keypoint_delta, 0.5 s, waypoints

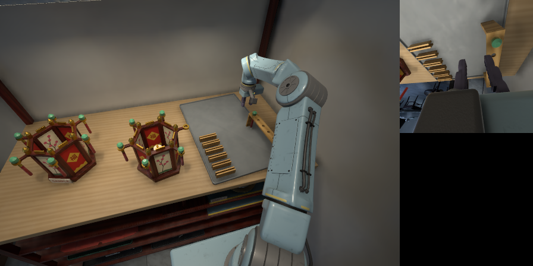R 212 566 741, 0 100 0, 94 0 33, 30. Base. Camera 747, 0 72 69, 100 0 0

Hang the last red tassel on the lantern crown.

R556540511500501501500501501
